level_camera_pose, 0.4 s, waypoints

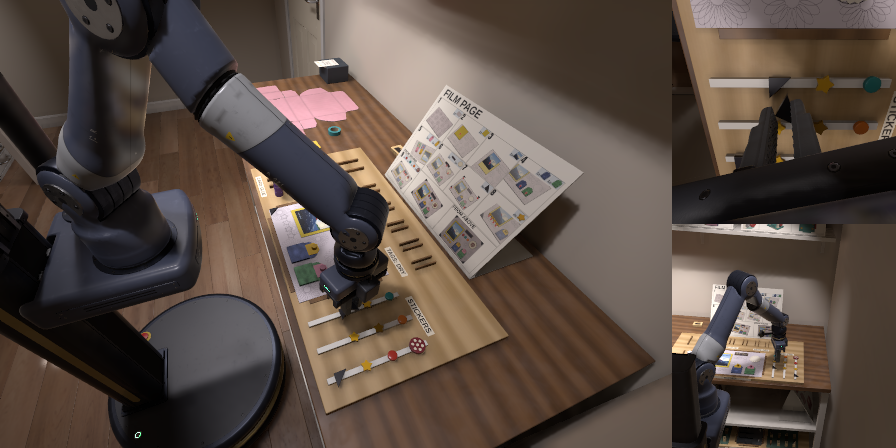R 36 519 295, 0 100 0, 79 0 61, 16. Base. Camera 594, 1 72 70, 100 -1 0
R509630324500600500579500561016 B500500500

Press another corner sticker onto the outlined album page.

R516630334500600500518500598012
